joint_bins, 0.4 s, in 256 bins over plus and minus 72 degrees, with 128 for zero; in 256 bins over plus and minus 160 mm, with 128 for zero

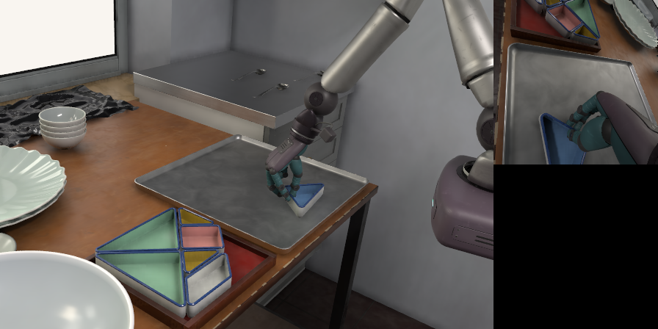R joints 34 44 28 113 -10 14 -43, 473 -27 855, -22 -17 -96, 76 59 -28, 0, tips 15 38 124, 24 52 126, 6 53 124, -10 40 62, -21 40 55. Torso joints 713. Base. Camera 166 1031 1435, 33 -84 -42, -91 -40 8

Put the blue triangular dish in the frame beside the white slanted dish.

119 112 124 127 134 142 143 1 128 127 128 128 127 128 128 127 128 128 128 125 127 128 127 128 128 128 128
